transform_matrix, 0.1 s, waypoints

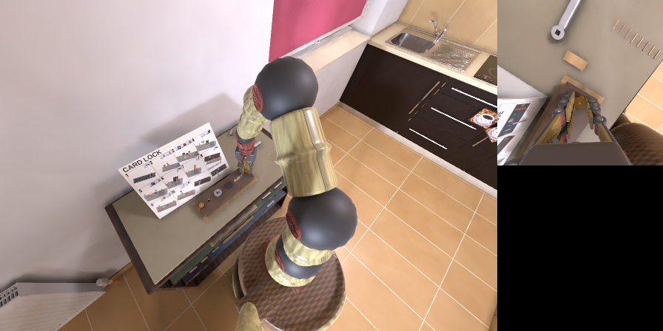R 481 -82 73, 0 -1 -100, -69 -73 1, 22. Base. Camera 38 156 905, 47 -26 -84, -49 -87 0
matrix: 0.725 -0.689 -0.001 0.481 -0.689 -0.725 -0.008 -0.082 0.005 0.007 -1.000 0.073; gripper: 0.022
base: 0.000 0.000 0.000

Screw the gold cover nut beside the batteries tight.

matrix: -0.065 -0.998 -0.003 0.482 -0.998 0.065 -0.011 -0.081 0.011 0.002 -1.000 0.074; gripper: 0.015
